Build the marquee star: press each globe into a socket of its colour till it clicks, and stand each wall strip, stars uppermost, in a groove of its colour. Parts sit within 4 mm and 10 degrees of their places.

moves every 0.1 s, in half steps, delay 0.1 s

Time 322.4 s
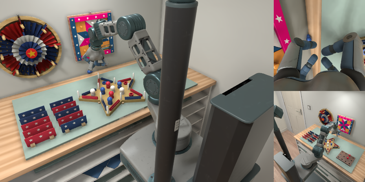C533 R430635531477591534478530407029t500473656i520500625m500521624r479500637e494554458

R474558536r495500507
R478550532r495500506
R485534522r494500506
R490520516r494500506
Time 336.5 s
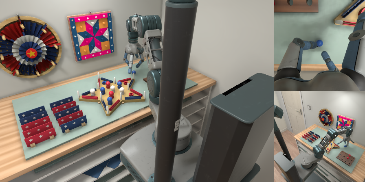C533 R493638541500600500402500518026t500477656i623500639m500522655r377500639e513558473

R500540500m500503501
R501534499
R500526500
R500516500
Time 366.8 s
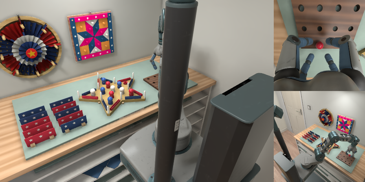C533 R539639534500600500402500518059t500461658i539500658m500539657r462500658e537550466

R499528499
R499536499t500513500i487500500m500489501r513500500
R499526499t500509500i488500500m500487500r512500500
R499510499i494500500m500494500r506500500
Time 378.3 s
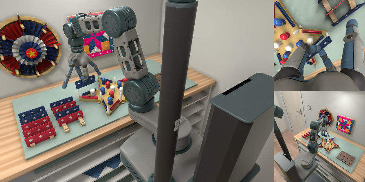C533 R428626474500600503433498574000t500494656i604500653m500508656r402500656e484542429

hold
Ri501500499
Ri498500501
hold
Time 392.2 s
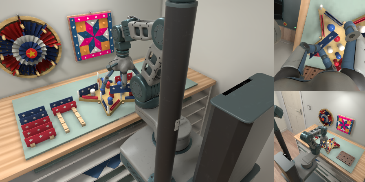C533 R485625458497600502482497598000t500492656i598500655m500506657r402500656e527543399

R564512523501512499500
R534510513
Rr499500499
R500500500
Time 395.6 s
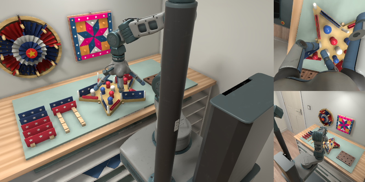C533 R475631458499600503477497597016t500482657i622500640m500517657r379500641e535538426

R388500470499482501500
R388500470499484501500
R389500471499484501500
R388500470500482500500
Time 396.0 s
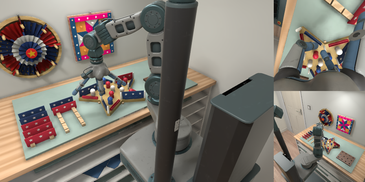C533 R451631452499600502465498594016t500482657i623500639m500517657r376500639e515538429

R388500470500482500500
R388502470499482499500
R389506471497482500500
R392512471499484501500
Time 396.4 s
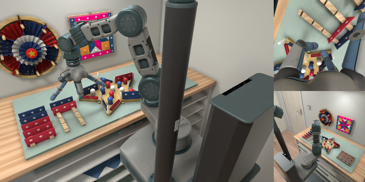C533 R427631445500600501453500588016t500482657i623500639m500517657r376500639e493542429

R412526476500486503500
R439538483501488501500
R469530492
hold
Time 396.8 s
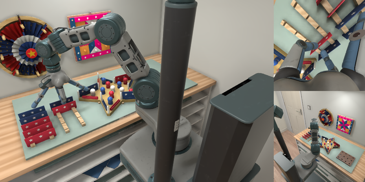C533 R408636440501600500444500583016t500482657i624500639m500517657r376500639e475549427

R500500500499500501500
hold
hold
R501516501t500505500m500496500
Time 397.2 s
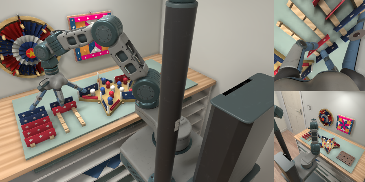C533 R407638439500600500443500582016t500482657i624500639m500517657r376500639e474549427

R501532501
R500530500t500505500m500496500
R500518500t500505500m500496500
Rt500505500m500496500
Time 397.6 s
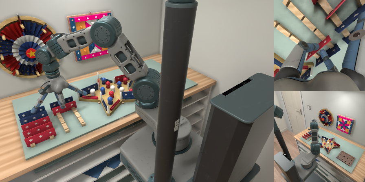C533 R407642440501600500443501582008t500487657i624500639m500514657r376500639e472550428

Rt500505500m500496500
Rt500504500m500495500
R500496500t500501500m500499500
R500476500t500509494i499500501m500487492r502500502
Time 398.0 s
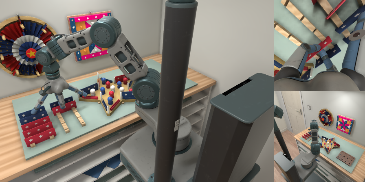C533 R407643440500600500443500582000t500492658i624500639m500511658r376500639e472551428

R503452500500498500500t500517488i496500504m500474482r506500505
R516428501501494501500t500523483i493500506m500466473r507500506
R533418501501490501500i493500506r507500506
R562436504500484500500t500521485i493500506r507500505
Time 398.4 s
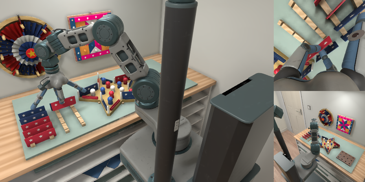C533 R408634440500600500442500581000t500494656i620500642m500508657r381500642e476548427

R588462507501478499500i493500505r507500505
R602484506501476499500i494500504r507500505
R606496505501476499500i495500503r507500505
R608500506501478499500t500521486i493500504r507500505
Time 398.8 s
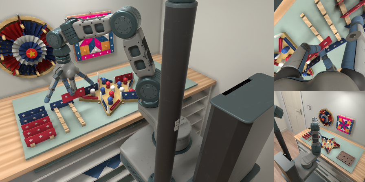C533 R421625441499600501432499573000t500494656i613500647m500508656r388500648e494541427

R606500508500478500500i493500504r505500503
R606500508500476500500i493500504r501500500
R606500508501476499500i493500504r498500499
R606500508501478499500i494500503r501500500
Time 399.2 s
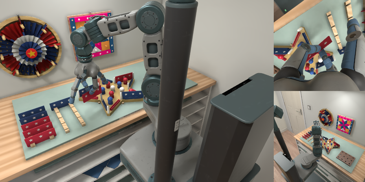C533 R447624442498600502419497559000t500494656i605500652m500508656r395500653e516538427

R602502506501478499500
R586508505501482499500i497500501r501500501
R562514504500486497500i498500501r503500502
R531512502
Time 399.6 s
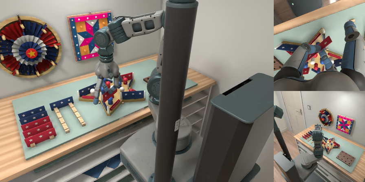C533 R468625444497600503411496546000t500494656i599500655m500508656r396500653e536538425

R510504501r499500499
R501500499500500500500
Rr499500499
Rr502500501
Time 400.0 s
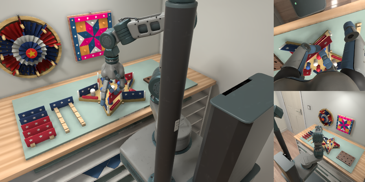C533 R472627444498600503410497543000t500494656i598500656m500508656r396500653e540539424

R497508500
R497520500r504500502
R494528503501500499500
R489528506
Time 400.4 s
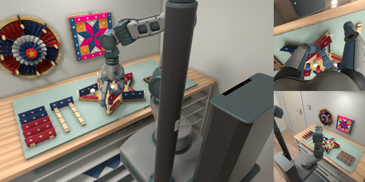C533 R472629444498600503410497543000t500494656i598500656m500508656r398500654e539539424

R489528506r503500501
R496528502
R500530500
R501534499
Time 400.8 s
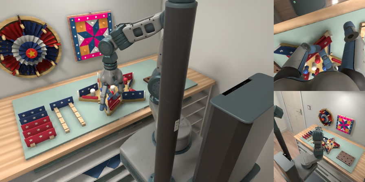C533 R470635445499600504410497543000t500494656i598500656m500508656r401500655e534538425

R500526500
R500512500
hold
hold
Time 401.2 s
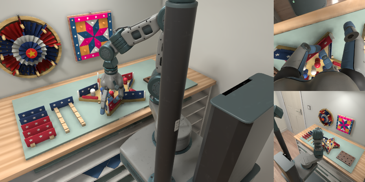C533 R470639445498600504410497543000t500494656i598500656m500508656r402500655e531538426

R500502500t500511494m500482489
Rt500501500m500501500
R500500500t500498500m500502500
R500496500t500496500m500504500
R493476502499502499500t500491500i508500496m500506500r493500496
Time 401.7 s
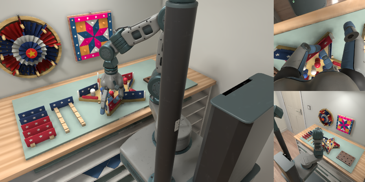C533 R470639445498600504410497543000t500493657i598500656m500511657r402500655e531538426

R482456502499504499500t500490500i515500491m500507500r485500492e503498506
R446458507500512500500t500493501i517500490m500505501r485500491
R411472512500520500500i516500489r486500490
R389488512497524500500i513500490r488500490
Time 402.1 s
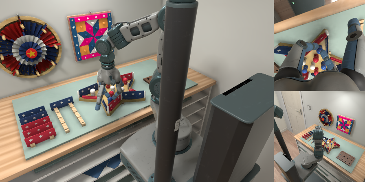C533 R465632446499600503412497547015t500483657i610500649m500517657r390500649e529538427

R386496512497526500500r491500492
R390500514499526501500i505500495
R387500514500524500500i503500497r497500497
R386500512500524500500r498500498
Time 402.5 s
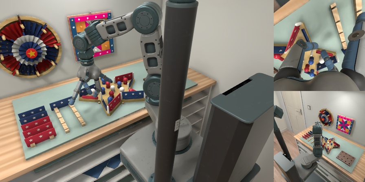C533 R442631448500600501422499562017t500482657i622500640m500518658r378500640e507539430

R387502514499526501500
R387508514500526503500
R393516514500524503500
R415528510500520503500
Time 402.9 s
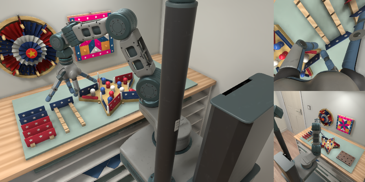C533 R418631451501600500434500576017t500482657i624500638m500518658r376500638e484546432

R444536507500514503500
R473526505
R492510500501502501500
R500500500
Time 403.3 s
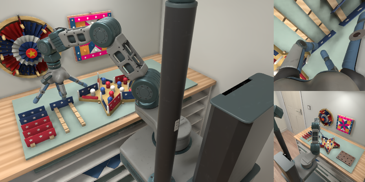C533 R404637452501600500443501582017t500482657i624500638m500518658r376500638e471552433

hold
hold
R500516500t500505500m500494500
R501532499
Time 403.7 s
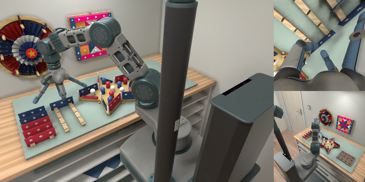C533 R404638452500600500443500582017t500482657i624500638m500518658r376500638e471552432

R501530499t500505500m500494500
R500518500t500505500m500494500
Rt500505500m500494500
Rt500505500m500494500
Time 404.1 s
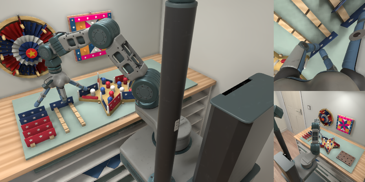C533 R404643452500600500443500582004t500488658i624500638m500511658r376500638e470553433

Rt500504498m500493496
R503496500t500513492i497500502m500480487r505500504
R501476501t500521485i494500505m500468475r507500506
R503450503t500522484i493500506m500466473
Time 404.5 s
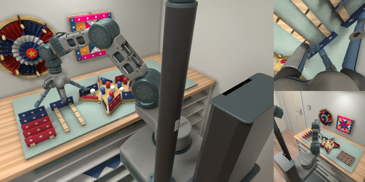C533 R404643452500600500443500582000t500491658i624500638m500508658r376500638e470553433

R514426508500494500500t500522485i493500505m500466473r507500505
R531418516500488500500i493500505r507500505
R556436534499484501500i493500505r507500505
R579464548499480501500i493500505r507500505
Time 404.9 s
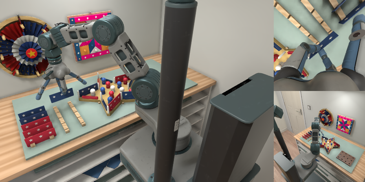C533 R407632453500600500441500581000t500493656i616500645m500507657r384500645e475549432

R592486555500478500500i493500505r507500505
R594496555500476500500i493500504r507500504
R593500556499478499500i493500504r507500504
R593500556499478499500i493500504r507500504e571490521
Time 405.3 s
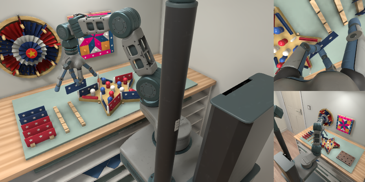C533 R426624465498600500428499569000t500493656i607500651m500507657r393500651e491544436

R593500556500478500500i493500504r507500503
R594500555500478500500
R593500553500478500500
R592500555500478500500
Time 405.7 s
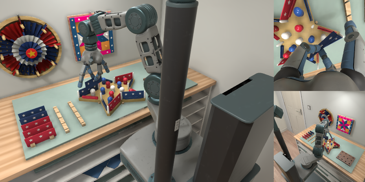C533 R445625477498600500417499556000t500493656i599500655m500507657r402500655e506542440

R593500556500478500500
R593500556500478500500
R593500556500478500500
R594500555500478500500
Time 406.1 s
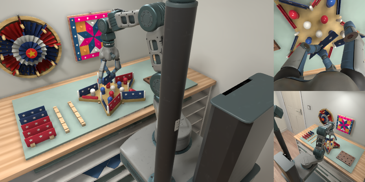C533 R463625487497600499410498543000t500493656i598500656m500507657r403500655e518541442

R594500555500478500500
R590502553501480501500
R574508544501482501500
R554512533500486500500
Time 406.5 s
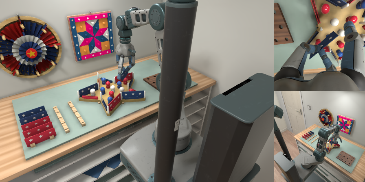C533 R485625500497600499404497526000t500493656i598500656m500507657r403500655e527541445

R527510518
R509504505
hold
hold
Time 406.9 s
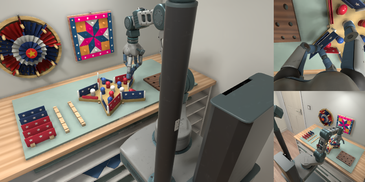C533 R492627505496600498402497520000t500493656i598500656m500507657r403500655e530541447

hold
R497514500501500499500
R494528500503500497500
R489530500
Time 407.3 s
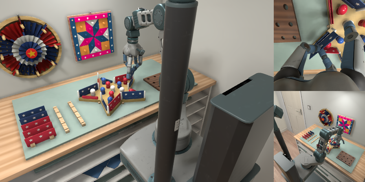C533 R492627505497600499402497520000t500493656i598500656m500507657r403500655e530541447

R487526502
R490528502
R497532500
R500532500
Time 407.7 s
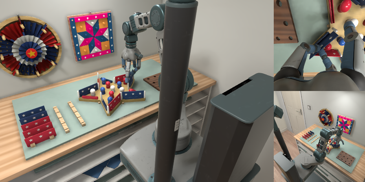C533 R490634505498600499402498520000t500493656i598500656m500507657r403500655e527542449

R503528500t500521486m500466472
R500518500
hold
hold
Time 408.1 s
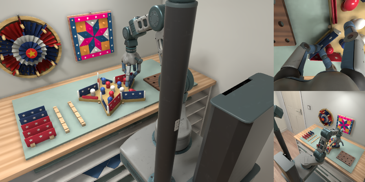C533 R490639505498600500402498520000t500493656i598500656m500507657r403500655e526543450

R500500500t500516490m500473481
Rt500506497m500490495
R500498500t500499500m500501500
R499494499t500497500m500503500
R497476494t500495499m500505499
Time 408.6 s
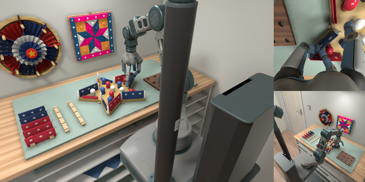C533 R490639505498600500402498520000t500491657i598500656m500508658r403500655e526543450

R488456486500502500500t500491500i513500493m500509499r488500494
R467458460500508500500i515500491r485500492e505490469
R443472432500514500500t500496501i515500491r481500489
R433488416500516500500i509500494m500502501r486500490
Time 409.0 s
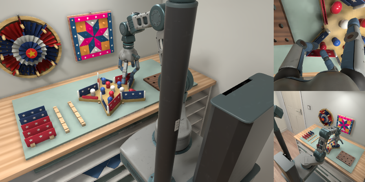C533 R487632501498600500403498523014t500483657i607500651m500516657r394500651e527542446

R429496415500516500500i506500495r488500491
R429500415499516499500i506500495r493500493
R430500414499516499500i506500495
R429500412497516500500i505500495
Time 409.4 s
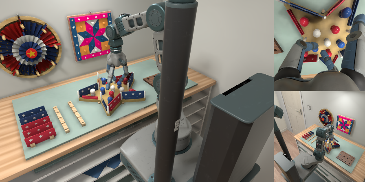C533 R472631483498600501406498535016t500482657i617500644m500518658r379500641e524539438

R430500414499516501500i505500495
R432500415500516500500r499500499
R430500414499516499500
R430500414497516500500
